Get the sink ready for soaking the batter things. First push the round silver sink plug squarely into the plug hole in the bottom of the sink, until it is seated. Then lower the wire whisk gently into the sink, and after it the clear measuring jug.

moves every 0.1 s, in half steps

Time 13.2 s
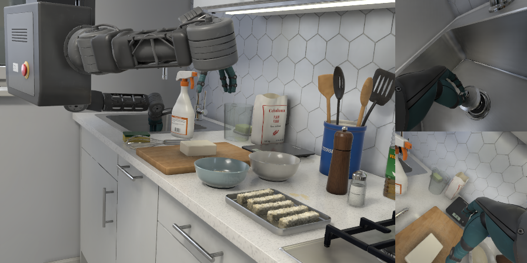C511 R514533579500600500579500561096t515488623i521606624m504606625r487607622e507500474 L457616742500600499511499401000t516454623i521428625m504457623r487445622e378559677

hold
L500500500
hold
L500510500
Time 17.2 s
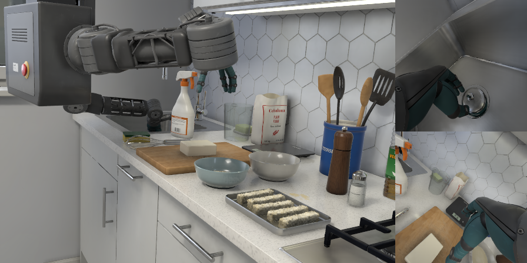C511 R514533579500600500579500561096t515488623i521606624m504606625r487607622e507500474 L456621742500600500509500400032t515477624i521429625m504430625r487429622e378561676

L500454461500522500500
L499448445500530500500
L501444435500534500500e440490515
L502440431500538500500
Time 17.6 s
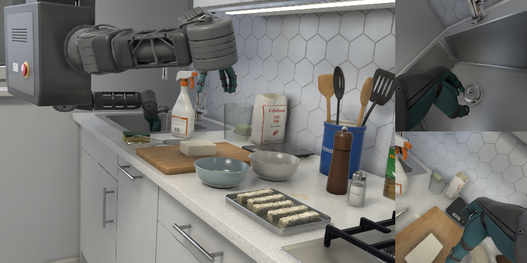C511 R514533579500600500579500561096t515488623i521606624m504606625r487607622e507500474 L456610730500600500487500401032t515477624i521430626m504430625r487429622e366560678

L502442429500538500500
L502444429500538500500
L502444429500538500500
L500444429498538502500
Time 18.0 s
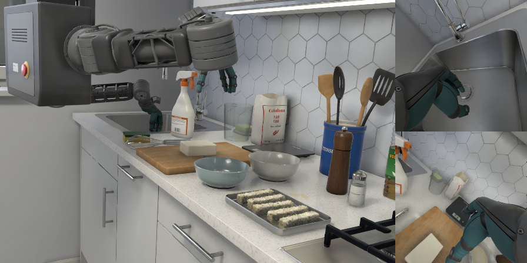C511 R514533579500600500579500561096t515488623i521606624m504606625r487607622e507500474 L457598715500600501459501409032t515477624i521430626m504430625r487429622e356557681

L500444429498540502500
L502448427500540500500
L500450427500538500500
L498452426498538500500
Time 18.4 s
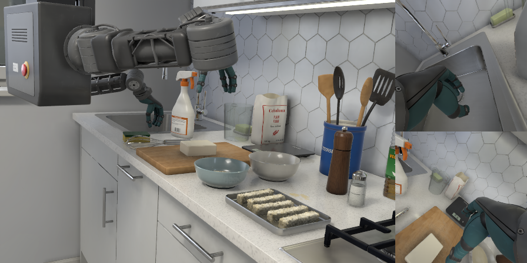C511 R514533579500600500579500561096t515488623i521606624m504606625r487607622e507500474 L457587699500600500435500424032t515477624i521430626m504430625r487429622e351553683

L498452426498538500500
L499456424500538500500
L497460422500538500500e492480509
L496464420500538500500
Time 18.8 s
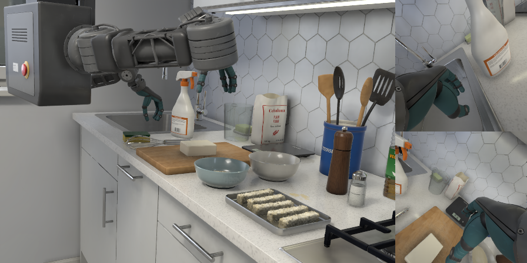C511 R514533579500600500579500561096t515488623i521606624m504606625r487607622e507500474 L457577683500600500416500445032t515477624i521430626m504430625r487429622e348549684

L494468419498538500500
L496474420498538500500
L497480424500538500500
L500484429500538500500
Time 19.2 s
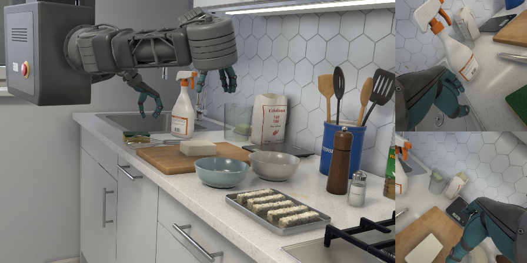C511 R514533579500600500579500561096t515488623i521606624m504606625r487607622e507500474 L456572666500600500404500471032t515477624i521430626m504430625r487429622e348548685

L505486434500538500500
L510488439500538500500
L513490444498538500500
L516492448498538500500
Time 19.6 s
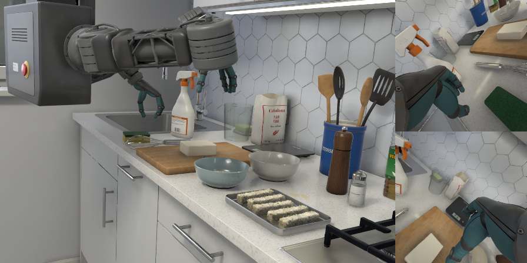C511 R514533579500600500579500561096t515488623i521606624m504606625r487607622e507500474 L458570653500600500400500499032t515477624i521430626m504430625r487429622e352549685

L518494451500538500500
L520494453500538500500
L521494455500538500500
L523494458500538500500
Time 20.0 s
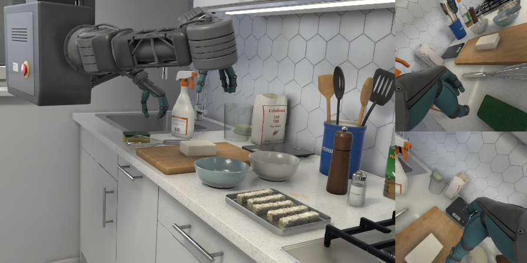C511 R514533579500600500579500561096t515488623i521606624m504606625r487607622e507500474 L462568643500600500404500527032t515477624i521430626m504430625r487429622e361551685

L522496460500538500500
L524496462500538500500
L524498460500538500500
L524496460500538500500
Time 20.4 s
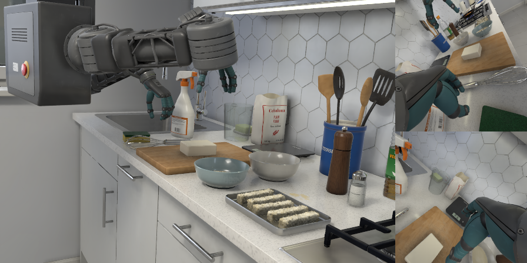C511 R514533579500600500579500561096t515488623i521606624m504606625r487607622e507500474 L467568634500600500415500553032t515477624i521430626m504430625r487429622e371552683

L524498460498538500500
L526498462498538500500
L526498462500538500500
L526498462500536498500
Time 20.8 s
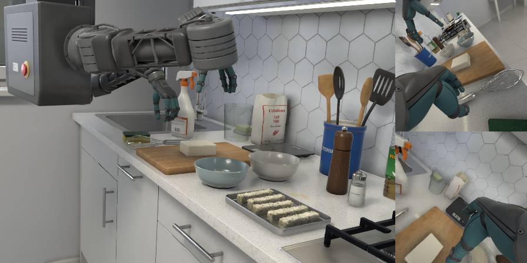C511 R514533579500600500579500561096t515488623i521606624m504606625r487607622e507500474 L473567626500600500433500575032t515477624i521430626m504430625r487429622e382552681

L524498462500536498500
L521500467500532500500
L517504475500524500500
L511516486500514500500
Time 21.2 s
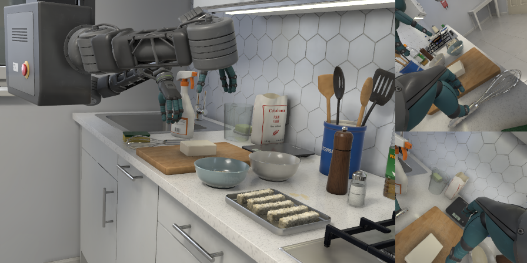C511 R514533579500600500579500561096t515488623i521606624m504606625r487607622e507500474 L477568619500600500450500587032t515477624i521430626m504430625r487429622e392552677

L503528495500506500500
L500524498
hold
hold
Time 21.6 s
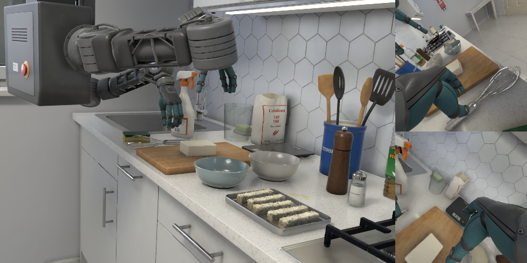C511 R514533579500600500579500561096t515488623i521606624m504606625r487607622e507500474 L477572619500600500452500588032t515477624i521430626m504430625r487429622e392553676

hold
L502518502
L501538504500502500500
L502554502
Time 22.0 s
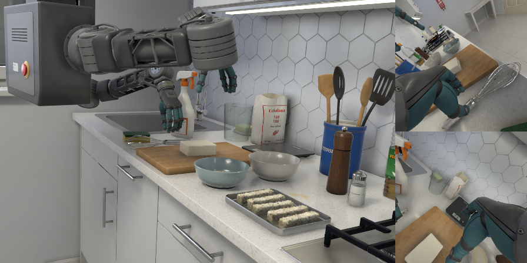C511 R514533579500600500579500561096t515488623i521606624m504606625r487607622e507500474 L478577619500600500453500588032t515477624i521430626m504430625r487429622e391555676

L502562502
L502554500
L500538500
L500518500
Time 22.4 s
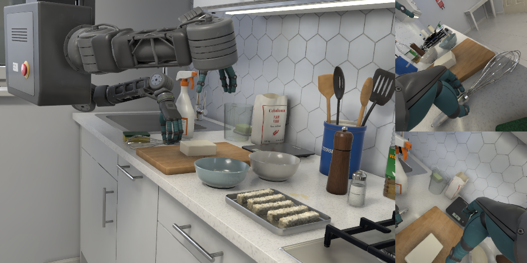C511 R514533579500600500579500561096t515488623i521606624m504606625r487607622e507500474 L478587619500600500453500588032t515477624i521430626m504430625r487429622e388558674

hold
hold
Lt500496500i500506500m500505500r500505500
hold
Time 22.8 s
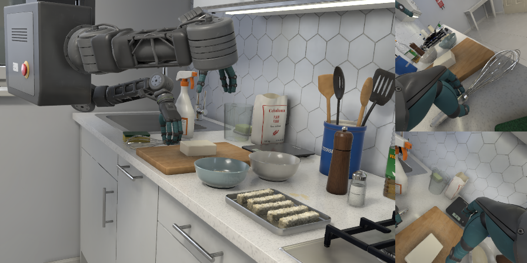C511 R514533579500600500579500561096t515488623i521606624m504606625r487607622e507500474 L478587619500600500453500588028t515475624i521432626m504432625r487432622e388558674

Lt500496500i500506500m500505500r500505500
Lt500497500i500506500m500505500r500505500
Lt500497500i500506500m500505500r500505500
Lt500497500i500506500m500505500r500505500
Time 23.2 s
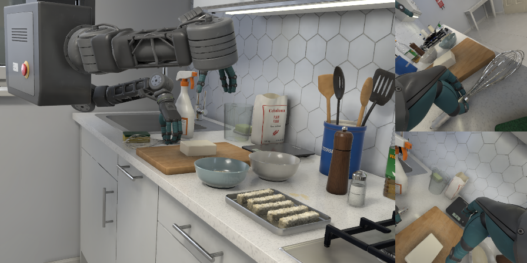C511 R514533579500600500579500561096t515488623i521606624m504606625r487607622e507500474 L478587619500600500453500588018t515472624i521439626m504438625r487438622e388558674

Lt500496500i500502499m500505500r500505500
Lt500501500i500501499m500505500r500505500
Lt500499500i500503499m500501500r500506500
Lt500492498i499507499m500501499r500505500
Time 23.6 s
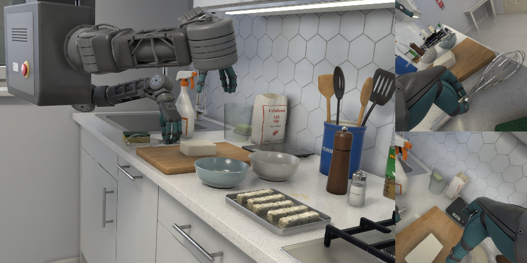C511 R514533579500600500579500561096t515488623i521606624m504606625r487607622e507500474 L478587619500600500453500588017t515473625i521440625m504442626r487444622e388558674

Lt501483495i499510497m500502498
Lt502479493i499511496m500504497r500503499
L500500500t502480494r501504498
L500488500i500512496m500505498r501505498
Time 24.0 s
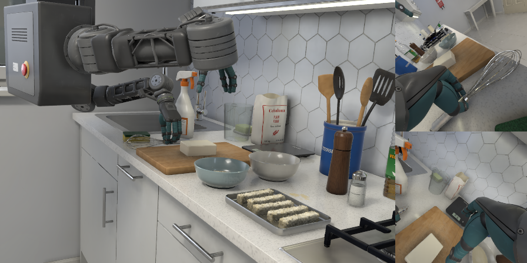C511 R514533579500600500579500561096t515488623i521606624m504606625r487607622e507500474 L478587620500600500453500588014t515470624i521441626m504442624r487445622e388558674

L500474500r501504498
L500462500t501481494r500503499
L500456500t500481494r500502499
L500460502
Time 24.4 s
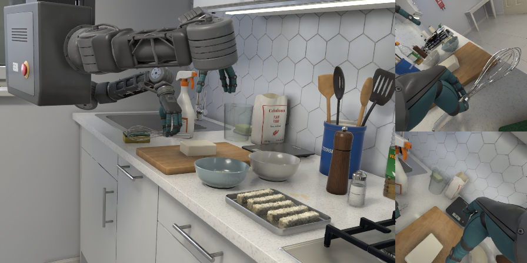C511 R514533579500600500579500561096t515488623i521606624m504606625r487607622e507500474 L478579619500600500452500588014t516470624i522441626m504442625r487447621e390556675

L500470502
L500484500
hold
hold
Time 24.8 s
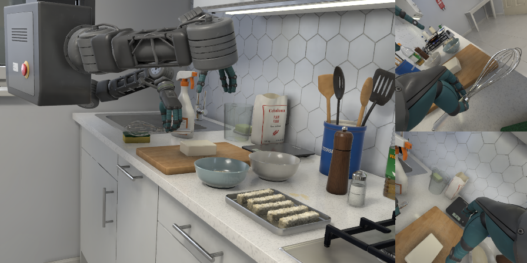C511 R514533579500600500579500561096t515488623i521606624m504606625r487607622e507500474 L478576620500600500453500588014t516470624i522441626m504442625r487447621e391555676

hold
L482496511502496500500
L460490525502490502500
L437484540504484503500
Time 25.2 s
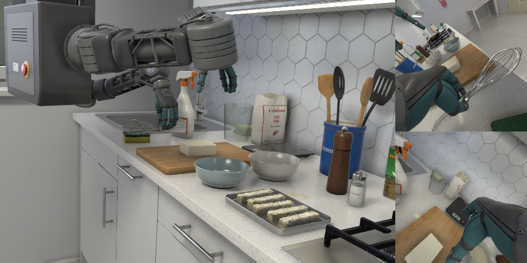C511 R514533579500600500579500561096t515488623i521606624m504606625r487607622e507500474 L472574623499600501448499586014t516470624i522441626m504442625r487447621e387555678

L425482550505480503500
L420480562505478505500
L425482571505476505500
L438488586505472505500
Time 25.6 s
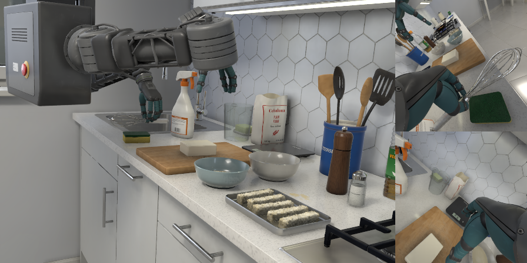C511 R514533579500600500579500561096t515488623i521606624m504606625r487607622e507500474 L456570637496600504434494575014t516470624i522441626m504442625r487447621e368550685

L453492595503470505500
L465496603503470505500
L475498607503472505500
L482502609502472502500
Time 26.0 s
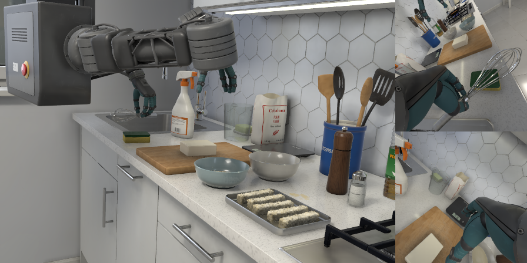C511 R514533579500600500579500561096t515488623i521606624m504606625r487607622e507500474 L449570660492600505420491559014t516470624i522441626m504442625r487447621e351542688

L488502610502470502500
L492504611502470502500
L496504611502472502500
L496510609502472502500
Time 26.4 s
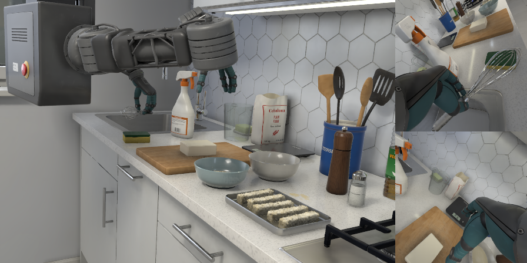C511 R514533579500600500579500561096t515488623i521606624m504606625r487607622e507500474 L447571683490599504409489540014t516470624i522441626m504442625r487447621e344537689

L495514609502474502500t499481494i498513495m501504499r500501500
L495518609502474502500
L495524607502476502500
L493532605502478500500
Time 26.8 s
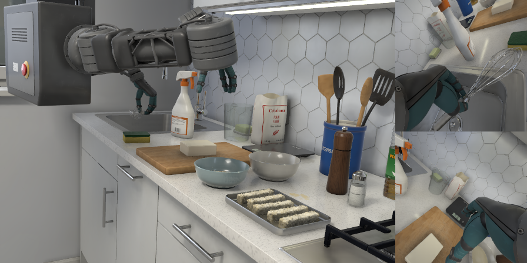C511 R514533579500600500579500561096t515488623i521606624m504606625r487607622e507500474 L445575706488599502403487523014t515470624i520441626m504441625r487446622e343537689

L492540602502482500500
L489550598502484502500e516506501
L487558593502486502500
L487568585502492502500r501503499
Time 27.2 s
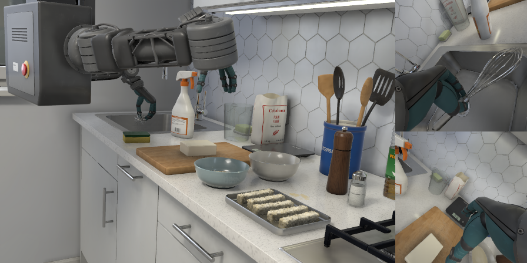C511 R514533579500600500579500561096t515488623i521606624m504606625r487607622e507500474 L442587727486599501402486512014t515470624i520441626m504441625r487446622e347538689

L485576576502496502500
L486582571
L484586568502498500500
L485584562
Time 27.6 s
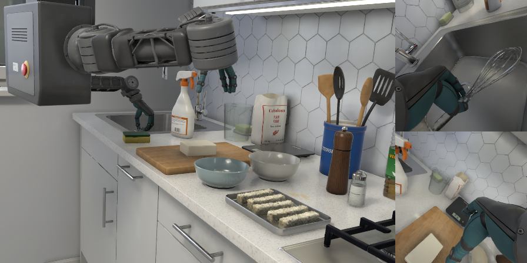C511 R514533579500600500579500561096t515488623i521606624m504606625r487607622e507500474 L439604742485599501402485510014t515470624i520441626m504442625r488447622e355544688

L487580556
L492568541
L497556526
L500550512
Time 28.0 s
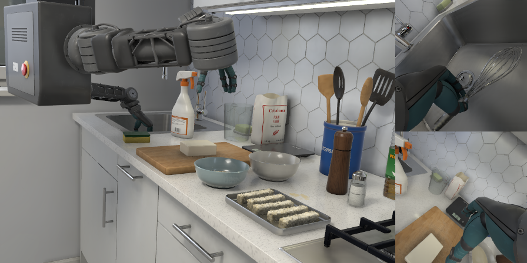C511 R514533579500600500579500561096t515488623i521606624m504606625r487607622e507500474 L437618750485599501402485510014t515470624i520441626m504442625r488447622e367547687

L499550504502500502500
L500540500
L500526500
L500518500
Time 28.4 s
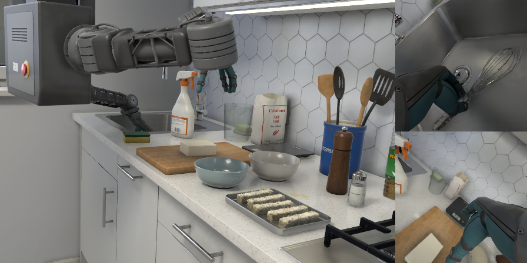C511 R514533579500600500579500561096t515488623i521606624m504606625r487607622e507500474 L437626750484599501402484510014t515470624i520441626m504442625r488447622e372549685

L500516502
L502514500
L502512500
L500510500
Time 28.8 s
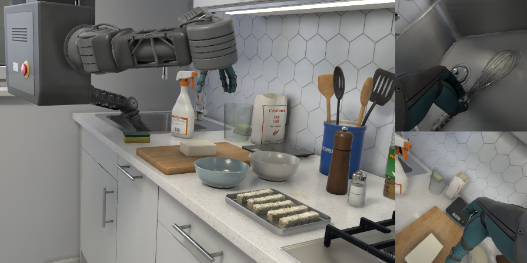C511 R514533579500600500579500561096t515488623i521606624m504606625r487607622e507500474 L437629750484599501402484510014t515470624i520441626m504442625r488447621e374549685

L500508500
L498508500
Lt501481494m500504498r500501500
hold
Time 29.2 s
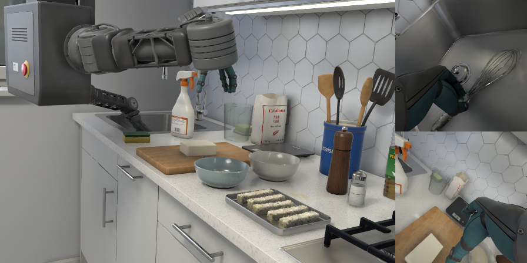C511 R514533579500600500579500561096t515488623i521606624m504606625r487607622e507500474 L437629750484599502402484510014t515470624i520441626m504442625r488447621e375549685

hold
L498504498t500490497i500506498m500502499
L498502498t499500500i500500501m500500501r501500500
L498500498t500502500i500498500m500498500r500498500
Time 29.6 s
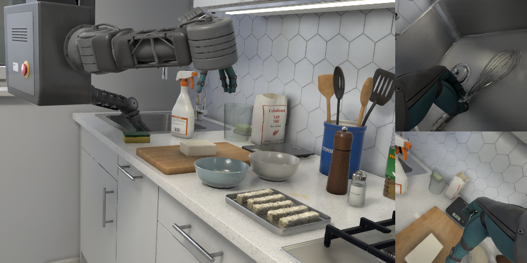C511 R514533579500600500579500561096t515488623i521606624m504606625r487607622e507500474 L437629750484599502402484510016t515472624i520440626m504442626r488447621e375549685

Lt500504500i500496500m500496500r500495500
Lt500508500i500489499m500489500r500488500
L498500500m500490500r500483500
L500498500t500502500i500494500r500489500
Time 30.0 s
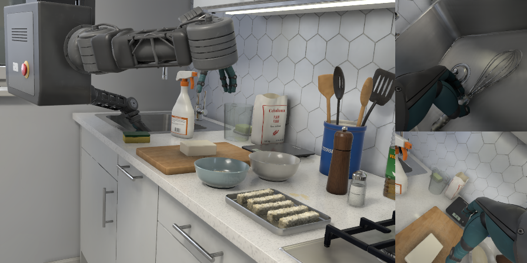C511 R514533579500600500579500561096t515488623i521606624m504606625r487607622e507500474 L437629750484599501402484510033t515479624i520430626m504431625r488433621e375549685

L500496500t500498500r499494500
L500484500
L498472500r500499500
L500464500500498500500
